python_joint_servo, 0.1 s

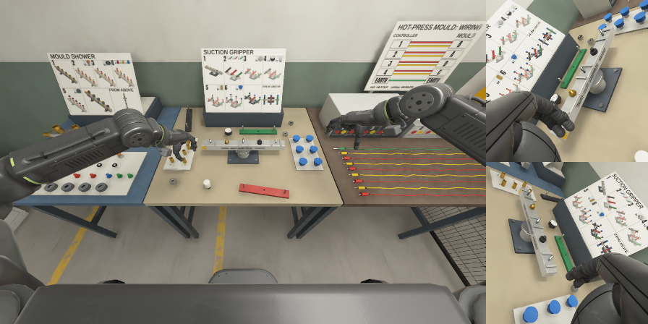R joints 74 75 -69 103 96 -60 -15, 513 -324 282, 0 0 -100, 77 64 0, 81, tips 13 -11 103, 20 89 104, 5 90 105, -9 34 56, -18 33 50. L joints 70 64 -75 118 65 -57 26, 499 195 225, 0 0 -100, -85 52 0, 45, tips 13 -12 105, 20 -68 106, 5 -70 105, -8 -34 55, -18 -33 49. Torso joints 810. Base. Head 0 52. Camera 129 0 653, 61 0 -79, 0 -100 0
right.servo_j([1.289, 1.318, -1.210, 1.801, 1.681, -1.041, -0.262])
right.gripper.move(0.081)
right.move_thumb(0.013, -0.011, 0.103)
right.move_index(0.020, 0.089, 0.104)
right.move_middle(0.005, 0.090, 0.105)
right.move_ring(-0.009, 0.034, 0.056)
right.move_little(-0.018, 0.033, 0.050)
left.servo_j([1.214, 1.110, -1.307, 2.065, 1.135, -1.001, 0.456])
left.gripper.move(0.045)
left.move_thumb(0.013, -0.012, 0.105)
left.move_index(0.020, -0.068, 0.106)
left.move_middle(0.005, -0.070, 0.105)
left.move_ring(-0.008, -0.034, 0.055)
left.move_little(-0.018, -0.033, 0.049)
torso.move(0.810)
base.move(0.000, 0.000, 0.000)
head.move(-0.002, 0.909)

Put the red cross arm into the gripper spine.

right.servo_j([1.289, 1.318, -1.210, 1.801, 1.683, -1.041, -0.263])
right.move_thumb(0.013, -0.010, 0.103)
right.move_little(-0.018, 0.033, 0.051)
left.servo_j([1.193, 0.938, -1.374, 2.100, 0.888, -1.095, 0.773])
left.gripper.move(0.049)
left.move_thumb(0.013, -0.008, 0.105)
left.move_index(0.020, -0.070, 0.106)
left.move_ring(-0.008, -0.034, 0.056)
left.move_little(-0.017, -0.032, 0.050)
head.move(0.001, 0.907)
